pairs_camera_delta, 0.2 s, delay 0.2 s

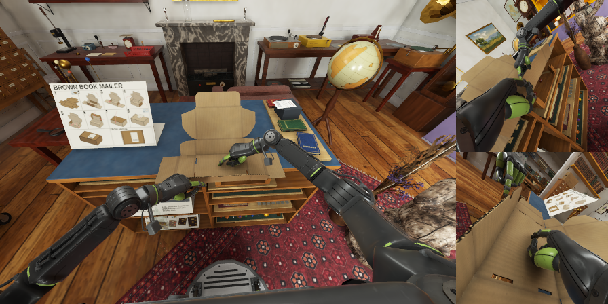R 24 61 708, -27 65 71, -96 -24 -14, 0, tips 33 78 95, 29 109 122, 5 40 64, -10 38 59, -22 37 55. L -138 159 570, 23 48 85, -70 69 -20, 0, tips 32 -78 95, 27 -105 123, 6 -40 64, -10 -38 59, -22 -37 55. Base. Head -4 47. Camera 1392, 0 -68 -73

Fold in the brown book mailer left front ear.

R: position x=+5 y=+11 z=+8 rotation rx=-0.3 ry=+1.6 rz=-2.3 thumb thumb_x=+0 thumb_y=+0 thumb_z=+1 index index_x=-1 index_y=-25 index_z=+5 middle middle_x=+0 middle_y=+0 middle_z=+0 ring ring_x=+0 ring_y=+0 ring_z=+0 little little_x=+0 little_y=+0 little_z=+0 | L: position x=-96 y=+0 z=+5 rotation rx=-2.7 ry=+3.0 rz=+6.2 thumb thumb_x=+0 thumb_y=+0 thumb_z=+0 index index_x=+2 index_y=-4 index_z=-2 middle middle_x=+0 middle_y=+0 middle_z=+0 ring ring_x=+0 ring_y=+0 ring_z=+0 little little_x=+0 little_y=+0 little_z=-1 | base forward=+0 left=+0 turn_left=+0.0
